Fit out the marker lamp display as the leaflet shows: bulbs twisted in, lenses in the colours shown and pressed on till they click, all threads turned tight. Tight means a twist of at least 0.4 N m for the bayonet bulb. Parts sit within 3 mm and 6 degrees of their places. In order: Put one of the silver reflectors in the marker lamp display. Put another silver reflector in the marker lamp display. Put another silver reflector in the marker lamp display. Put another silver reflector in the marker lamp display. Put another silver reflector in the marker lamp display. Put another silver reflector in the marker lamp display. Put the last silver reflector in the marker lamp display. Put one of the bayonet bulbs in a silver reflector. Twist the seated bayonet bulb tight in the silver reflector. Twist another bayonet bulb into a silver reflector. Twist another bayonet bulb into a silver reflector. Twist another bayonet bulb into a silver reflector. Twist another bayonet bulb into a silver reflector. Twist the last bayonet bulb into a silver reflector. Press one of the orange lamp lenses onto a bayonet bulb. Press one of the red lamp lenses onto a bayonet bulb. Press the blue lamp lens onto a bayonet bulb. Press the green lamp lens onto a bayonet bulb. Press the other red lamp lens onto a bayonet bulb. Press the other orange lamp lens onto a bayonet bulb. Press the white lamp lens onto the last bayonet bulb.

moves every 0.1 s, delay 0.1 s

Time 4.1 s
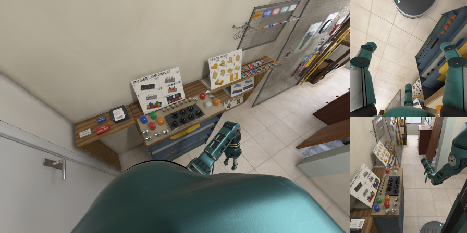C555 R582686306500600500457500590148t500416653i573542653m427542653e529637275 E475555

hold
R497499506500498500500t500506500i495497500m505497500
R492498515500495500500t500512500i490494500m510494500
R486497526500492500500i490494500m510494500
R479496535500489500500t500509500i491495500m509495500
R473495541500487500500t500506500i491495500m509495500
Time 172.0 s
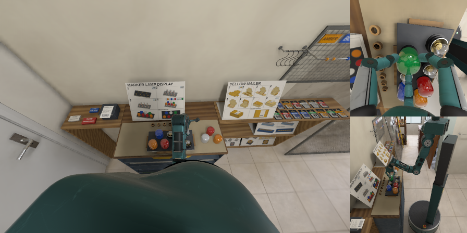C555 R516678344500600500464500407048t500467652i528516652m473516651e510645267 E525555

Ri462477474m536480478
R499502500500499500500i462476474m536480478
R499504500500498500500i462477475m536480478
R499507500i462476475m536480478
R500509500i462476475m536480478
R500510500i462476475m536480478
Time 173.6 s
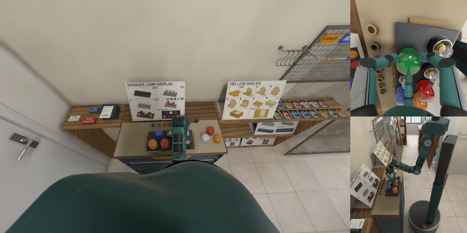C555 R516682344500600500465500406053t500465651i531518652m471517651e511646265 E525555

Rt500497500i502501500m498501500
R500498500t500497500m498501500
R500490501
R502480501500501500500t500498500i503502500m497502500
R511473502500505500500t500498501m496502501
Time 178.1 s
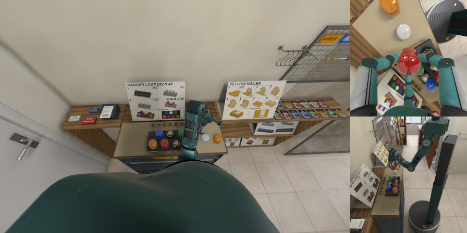C555 R537657338501600501414501449048t500468651i529517652m472516651e514642277 E525555

R448502479
R449506478
R453516480499501500500
R460527483499503500500
R476537490500504501500
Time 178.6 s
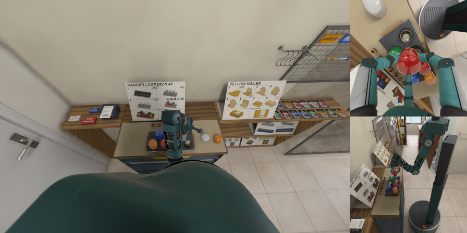C555 R511661327501600500415501447048t500468651i529517652m472516651e506645266 E525555

R491541496500503501500
R499534499
R501522500
R501511500
R500503500
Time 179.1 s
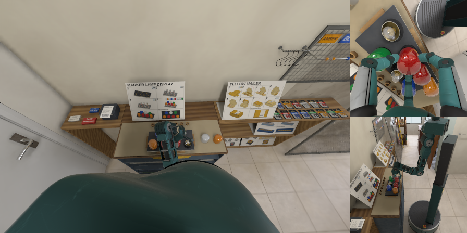C555 R507678325500600500413500450048t500468651i529517652m472516651e507647258 E525555

hold
hold
R500502500500501500500
R500504500500502500500
R500507500
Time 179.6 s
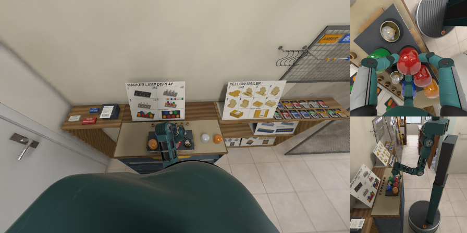C555 R507679325500600500413500451048t500468651i529517652m472516651e507647258 E525555

R500509500
R500511500
R500511500
R500513500
R500516500
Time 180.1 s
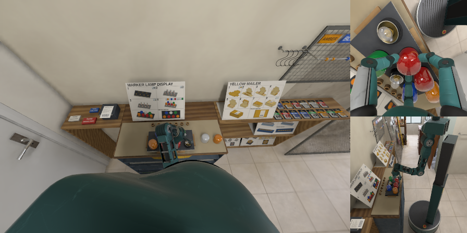C555 R507682326500600501413501452048t500468651i528516651m472516651e508647258 E525555

R501515500
R501514500t500523491i471483486m529483485
R501507500t500508498i489494497m511494497
R501500500t500499500i500500501m500500501
R501499500t500499500i501500500m499500500
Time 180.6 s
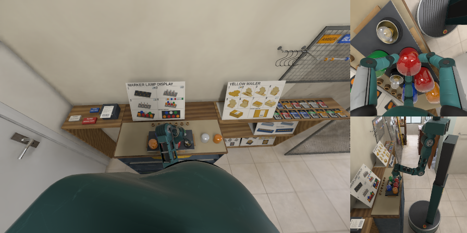C555 R507682326500600501413501451050t500467651i529517650m472516651e508647258 E525555

Rt500499500i501500500m499500500
Rt500498500i501500500m499501500
Rt500497500i501501500m499501500
R500498500m499501500
R500490501t500499500
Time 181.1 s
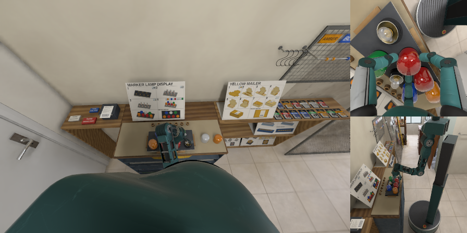C555 R507682326500600500413500451056t500463651i531518651m469518652e508647258 E525555

R502481501i501501500m499501500
R512474501500504500500t500499500m497501500
R525473503500508500500i502501500
R538481506500511500500t500497501i502501501m497502501
R548492507500514500500i503501501
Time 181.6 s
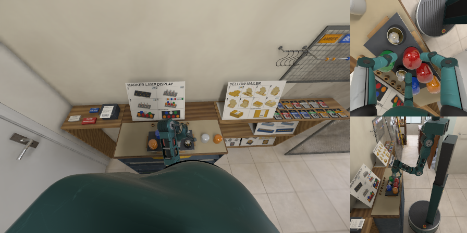C555 R515671327500600501409500458060t500462651i533519651m467519652e509646264 E525555

R552498508499515500500
R553500508500514500500t500498501
R552500507500513499500
R552500507500513499500
R552500507500512499500
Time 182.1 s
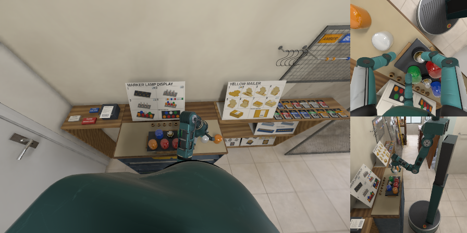C555 R542669331499600500401499483065t500459653i535520652m465520653e516644272 E525555

R552500508500511499500
R552501508500510499500
R551502508500509499500
R546507506500507499500
R539512505501506499500
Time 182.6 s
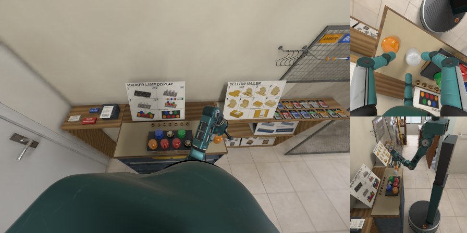C555 R570670335499600499400499502065t500458653i535520652m465520653e528638281 E525555

R525515504
R512513502
R503508501500500499500
R500503500
hold
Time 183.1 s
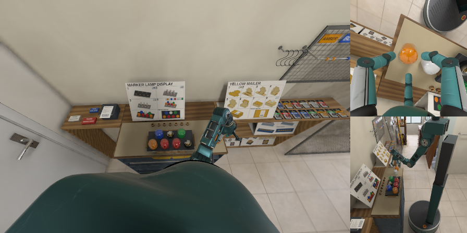C555 R580676336500600500400500506065t500458653i535520652m465520653e531637282 E525555

hold
R500512500
R500523500
R500525500
R500520500t500503500i498499501m502499500
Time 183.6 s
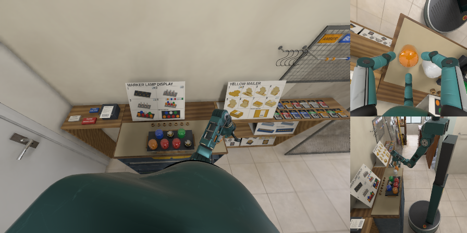C555 R580682336500600500400500506065t500458653i535520652m465520653e531638281 E525555

R500512500t500509500i493496501m507496500
R500505500t500512500i490494500m510494500
R500501500t500509500i493496500m507496500
Rt500508497i490494496m510494496
Rt500519492i475485488m525485488
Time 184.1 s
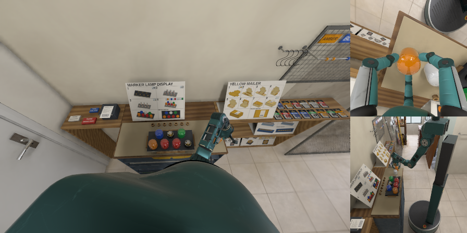C555 R580687336500600500400500506051t500467653i530517653m471517653e530638280 E525555

Rt500530485i462478476m538478476
R500498500t500531484i461477474m539478474
R499490500t500530485i461478475m539478475
R498480500500499500500
R492468499500497500500
R484461497500495500500
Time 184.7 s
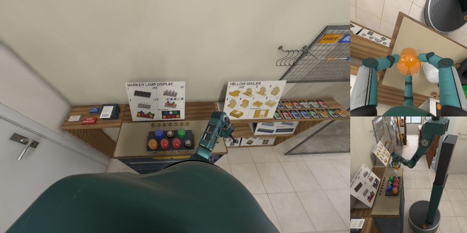C555 R579681336500600500400500505048t500469651i529517652m471517652e530638280 E525555

R474461495500493500500
R465465493499491500500
R457473492499488501500
R452482491499486501500
R449491491499485501500
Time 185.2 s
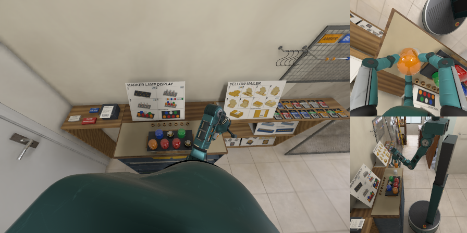C555 R562663333501600501401501488048t500469651i529517652m471516652e523641278 E525555

R448496491500485501500
R448499491500484501500
R449502491499483500500
R454510492499484500500
R463518493500486501500
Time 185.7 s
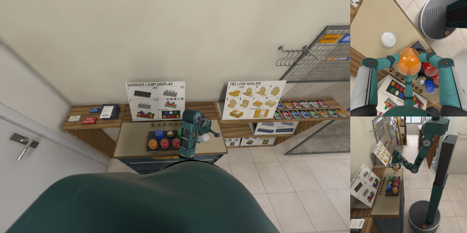C555 R534662328501600500408501460048t500469651i529517652m471516652e512645268 E525555

R479529496500492501500
R493536498
R500531500
R501520500500500501500
R500510500
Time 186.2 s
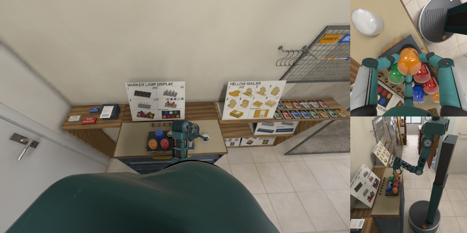C555 R527676327500600500413500451048t500469651i529517652m471516652e511647258 E525555

Ri461479475m539479475
R500500500i461479475m539479475
Ri461479475m539479475
Ri461479475m539479475
R500502500i461479475m539479475
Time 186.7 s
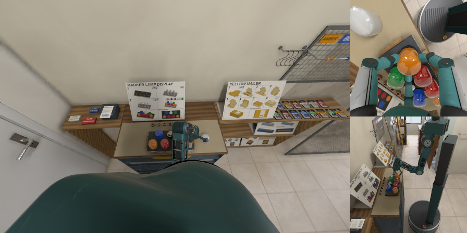C555 R527678326500600500413500451048t500469651i529517652m471517652e511647258 E525555

R500504500500501500500i461479475m539479475
R500507500i461479475m539479475
R500509500t500529486i461479475m539479475
R500511500i461479475m539479475
R500511500i461479475m539479475
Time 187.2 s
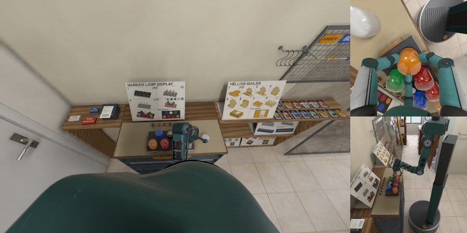C555 R527682327500600500412500452048t500469651i529517651m472516651e511648257 E525555

R500513500i461480476m539480476
R500516500i461480476m539480476
R500516500
R500514500t500523490i470483485m530483485
R500507500t500508498i489494497m511494497
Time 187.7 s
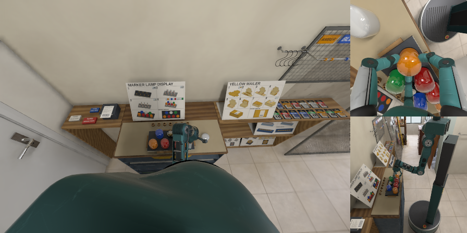C555 R527682328500600502412501452048t500469651i529517651m472516651e511648258 E525555

R500500500t500499500i500500501m500500501
R500499500t500499500i501500500m499500500
Rt500499500i501500500m499500500
Rt500498500i501500500m499501500
Rt500496500i502501500m497502500
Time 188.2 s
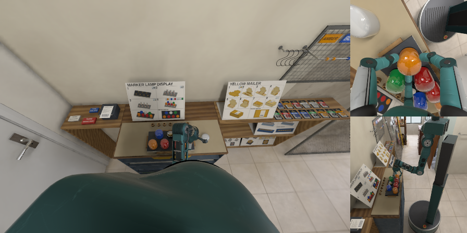C555 R527682326500600500412500452054t500466651i531518651m469518652e511648256 E525555

Ri503502500
R500498500i502501500
R500491500t500498500
R502482501500501500500t500497501i502501501m498501501
R509477503500504500500t500497501
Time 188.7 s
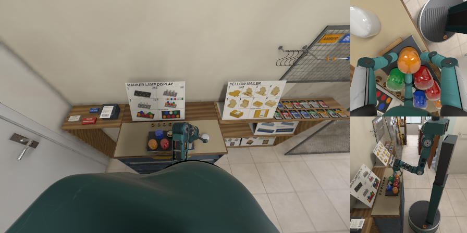C555 R527678326500600500412500452061t500462651i534519652m466519652e511647258 E525555

R519477507500508500500t500497501
R530485510500512500500m499501500
R538494513500515500500
R543499515500517500500
R543502515500516499500
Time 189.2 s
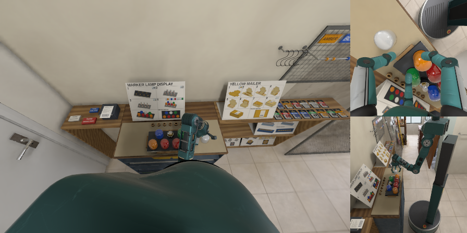C555 R543671332499600500404499474065t500459652i535520652m464521652e516644270 E525555

R539505513500514499500
R531509510500511499500
R520510507500507499500
R510510503500504500500
hold
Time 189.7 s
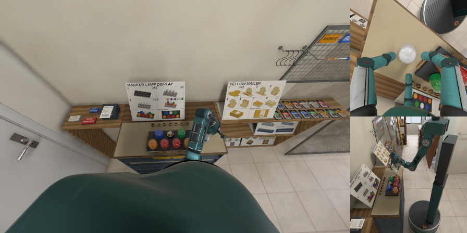C555 R558676337500600500400500491065t500459652i535520652m464521652e521641277 E525555

R500502500
hold
hold
R500511501
R501522502
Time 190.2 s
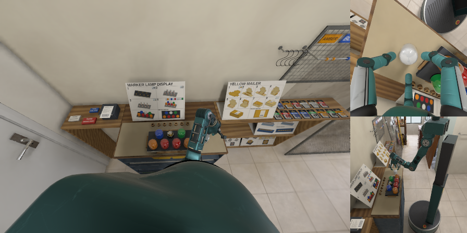C555 R558678337500600500400500491065t500459652i535520652m464521652e521642277 E525555

R500525501
R500521500t500503500i498499500m502499500
R500513500t500508500i493496500m507496500
R500505500t500512500i490494500m510494500
Rt500511500i490494500m510494500
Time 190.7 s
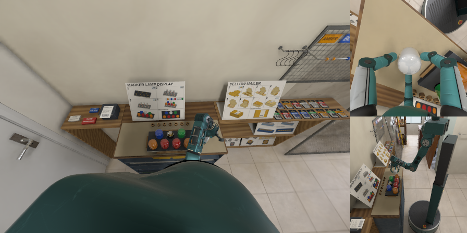C555 R558687338500600500400500491053t500466653i530518653m469518653e521642275 E525555

Rt500507498i491495497m509495497
Rt500519492i476486488m524486488
Rt500530484i463479476m537479476
R500499500t500532484i462478475m539478475
R498489500
R496477500
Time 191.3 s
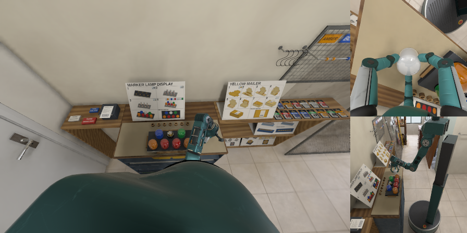C555 R558686337500600500400500491048t500468652i528516652m471517652e521642275 E525555

R488466502500499500500
R479460503500497500500
R468461504500495500500
R459466504500492500500
R451474504499490500500
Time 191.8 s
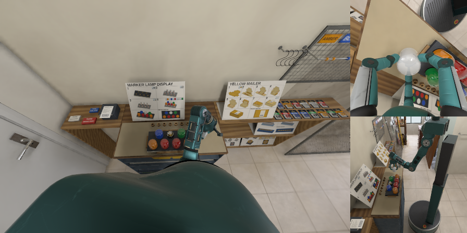C555 R547668339500600501401500486048t500468652i528516652m471517652e517641279 E525555

R448483505499488500500
R446491506500487500500
R445496506500487501500
R444499505499487501500
R445501505499487501500
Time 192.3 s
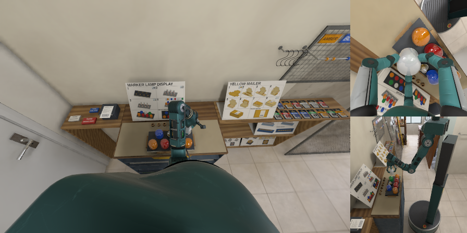C555 R518661341501600500407501464048t500468652i528516652m471517652e506640281 E525555

R448506505500488501500
R455513505500489501500
R473527503500493501500
R491538501
R500534499
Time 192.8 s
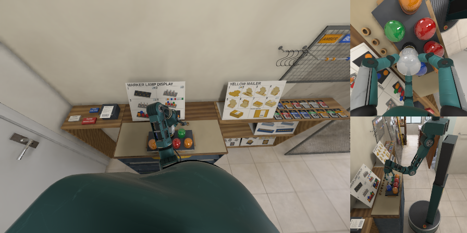C555 R497670343501600500415500448048t500468652i528516652m471517652e501641277 E525555

R502523499
R501511500
hold
hold
hold
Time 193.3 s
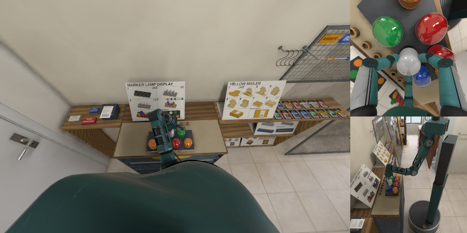C555 R497678343500600500415500448048t500468652i528516652m471517652e501642275 E525555

R501502500
R501504500
R500506500
R499509500
R499511500
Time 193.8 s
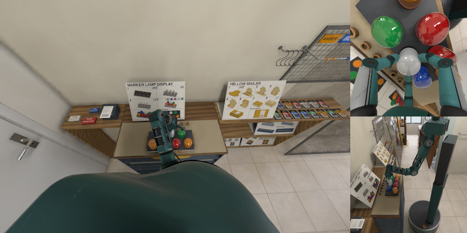C555 R497680343500600500415500448048t500468652i528516652m471517652e501642274 E525555

R500511500
R500513500500499500500
R500516500
R500516500
R500514500t500524490i471483485m530483485
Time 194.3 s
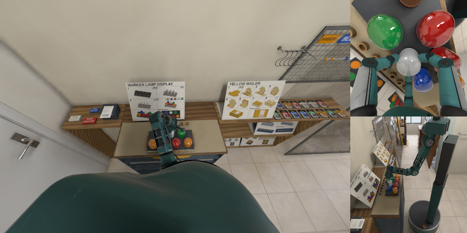C555 R497682345500600502415501447048t500468651i528516651m471517651e501643276 E525555

R500507500498500500500t500508498i489494497m511494497
R500500500t500499500i500500501m500500501
R500499500t500499500i501500500m499500500
R500500500t500499500i501501500m499501500
Rt500498500i501500500m499501500
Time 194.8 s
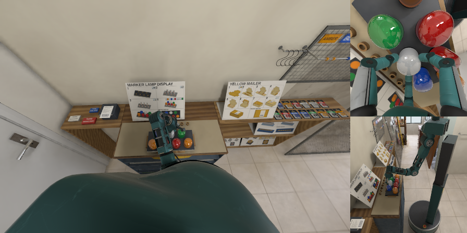C555 R497682343500600500415500447053t500466652i530517652m469518652e501643273 E525555

Rt500496500i503502500m497502500
Rt500494500i504502500m496502500
R500499501t500496501i504502501
R500491501
R500480500t500497501i504502501m497502501
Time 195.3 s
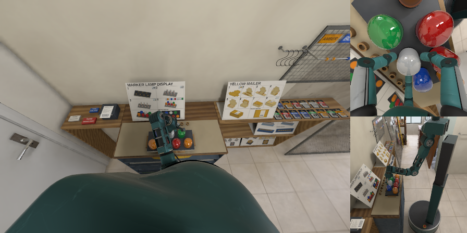C555 R497681343500600500415500447063t500460652i534520652m465520652e501642274 E525555

R500469499t500491500i508504500m493504500
R501461499500499500500t500490500i509505500m491505500
R504457497500494500500t500492500m493504500
R508458493499489500500
R511466490499486500500
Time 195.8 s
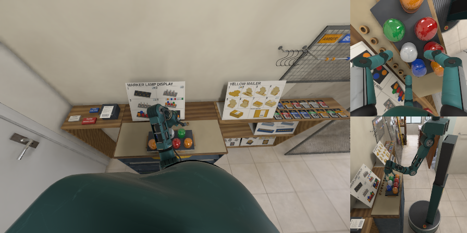C555 R498662342500600501418500442082t500450653i543525652m457525652e500640279 E525555

R513474490500484499500
R513482489500483499500
R512488490500483500500
R511493491499485500500
R510496492499487500500
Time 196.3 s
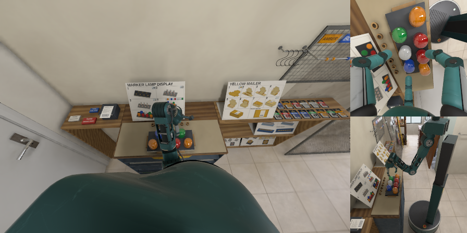C555 R504651337500600501439501421084t500450653i543525652m456525652e504641278 E525555

R507498494500490500500
R504499496500494500500
R502500498500497500500
hold
hold
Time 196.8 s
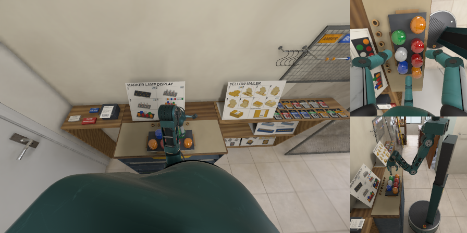C555 R507650335500600500450500413084t500450653i543525652m456525652e505642276 E525555

hold
hold
hold
hold
hold
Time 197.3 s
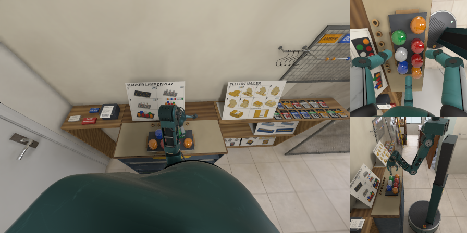C555 R507650335500600500450500413084t500450653i543525652m456525652e505642276 E525555

hold
hold
